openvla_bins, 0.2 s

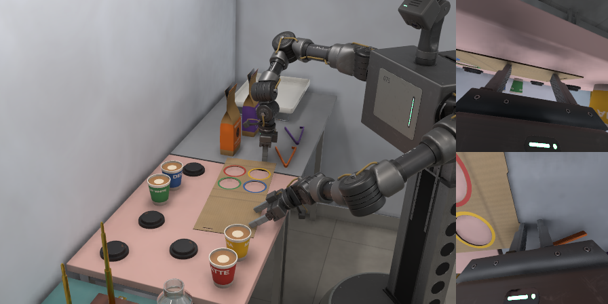R 151 20 2180, -2 88 48, 13 -47 87, 23. L 93 218 1801, -77 47 44, -22 46 -86, 80. Base. Camera 1058, 1 -88 -47

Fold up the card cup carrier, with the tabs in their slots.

129 114 119 131 122 151 55 128 128 128 128 128 128 185 128 128 128
